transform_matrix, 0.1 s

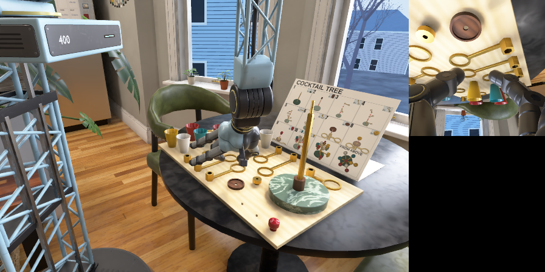R 524 180 109, -14 53 -84, -99 -15 7, 37, tips 0 -31 176, 30 122 160, 0 29 178, -30 122 159. Base. Camera 531 -562 513, -11 91 -41, 99 12 -1
matrix: 0.091 -0.986 -0.143 0.524 -0.834 -0.154 0.530 0.180 -0.544 0.071 -0.836 0.109; gripper: 0.037; thumb: 0.000 -0.031 0.176; index: 0.030 0.122 0.160; middle: 0.000 0.029 0.178; ring: -0.030 0.122 0.159
base: 0.000 0.000 0.000

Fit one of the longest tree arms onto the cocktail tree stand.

matrix: 0.284 -0.918 -0.276 0.483 -0.785 -0.388 0.484 0.198 -0.551 0.079 -0.831 0.105; thumb: 0.000 -0.032 0.175; index: 0.030 0.125 0.157; ring: -0.030 0.126 0.156
